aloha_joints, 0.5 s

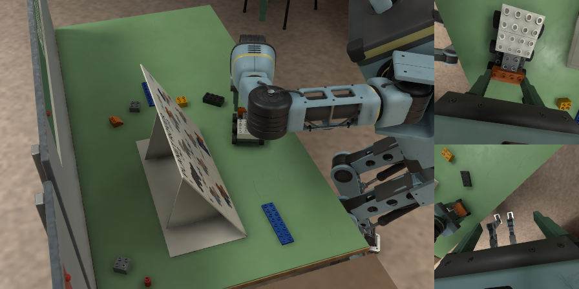R joints 151 36 -91 105 -65 99 -109, 461 -148 265, 0 0 -100, 0 -100 0, 110. L joints 126 28 -95 109 -89 85 0, 466 86 59, 0 0 -100, 99 16 0, 62. Torso joints 307. Base. Camera 338 1227 981, 14 -71 -69, -98 -20 1
[2.198, 0.496, -1.662, 1.905, -1.557, 1.489, -0.003, 0.57, 2.630, 0.630, -1.580, 1.830, -1.128, 1.729, -1.908, 1.00, 0.307, 0.000, 0.000, 0.000]

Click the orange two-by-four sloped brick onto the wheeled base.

[2.193, 0.500, -1.665, 1.908, -1.564, 1.486, -0.004, 0.48, 2.630, 0.630, -1.580, 1.829, -1.128, 1.729, -1.908, 1.00, 0.307, 0.000, 0.000, 0.000]
